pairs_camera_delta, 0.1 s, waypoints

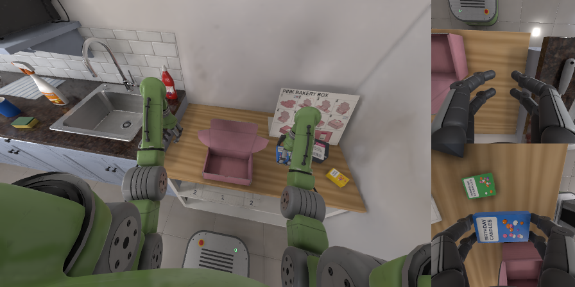R 340 55 730, 1 60 80, -23 78 -58, 90, tips 19 -55 147, 18 51 147, -18 51 147, -18 -54 146. L -210 -30 690, 0 61 79, -99 -14 10, 26, tips 18 21 147, 18 -21 147, -18 -21 147, -18 21 147. Base. Camera 1537, 0 -60 -80

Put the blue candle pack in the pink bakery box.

R: position x=-47 y=+46 z=-45 rotation rx=-0.6 ry=-0.8 rz=-0.4 grip=-15 thumb thumb_x=+0 thumb_y=+5 thumb_z=+0 index index_x=+0 index_y=-13 index_z=+0 middle middle_x=+0 middle_y=-12 middle_z=+0 ring ring_x=+0 ring_y=+16 ring_z=+0 | L: position x=+0 y=+0 z=-1 rotation rx=+0.3 ry=+0.1 rz=+0.0 grip=-1 thumb thumb_x=+0 thumb_y=+0 thumb_z=+0 index index_x=+0 index_y=-1 index_z=+0 middle middle_x=+0 middle_y=+0 middle_z=+0 ring ring_x=+0 ring_y=+0 ring_z=+0 | base forward=-1 left=+0 turn_left=+0.0
